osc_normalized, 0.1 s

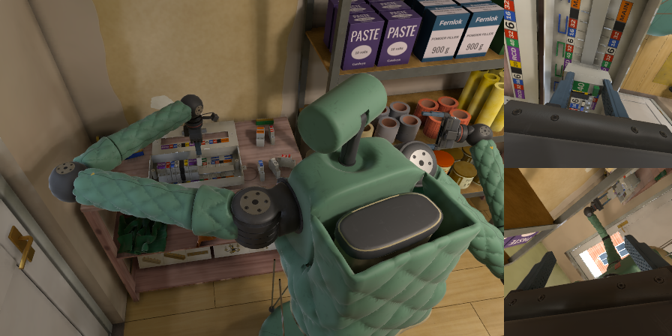R 281 -517 272, 50 86 5, -31 23 -92, 110. L 658 254 149, 0 0 -100, -97 24 0, 44. Base. Camera -461 454 1139, 66 -26 -71, -38 -92 -2

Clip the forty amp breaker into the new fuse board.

[0.000, 0.000, 0.000, 0.000, 0.000, 0.000, -1.00, 0.001, -0.003, -0.090, 0.000, 0.000, 0.000, 0.42, 0.000, 0.000, 0.000]
